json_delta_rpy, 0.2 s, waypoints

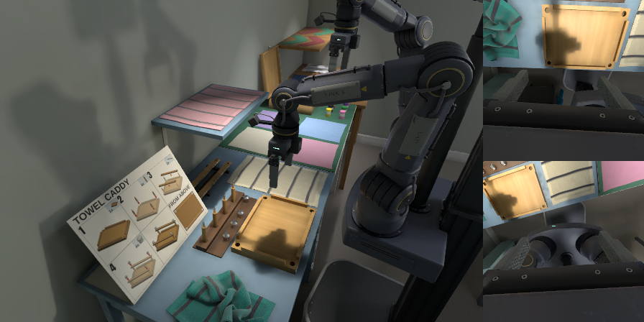R 309 -7 517, 0 0 -100, 0 -100 0, 110. L 323 326 313, 0 0 -100, 12 -99 0, 110. Base. Camera 30 962 794, 47 -70 -54, -83 -56 0

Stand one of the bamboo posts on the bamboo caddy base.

{"right": {"position": {"x": -0.1, "y": 0.7, "z": 0.0}}, "left": {"position": {"x": 9.9, "y": -3.7, "z": -67.2}, "rotation": {"roll": -0.1, "pitch": -0.3, "yaw": 2.3}}}
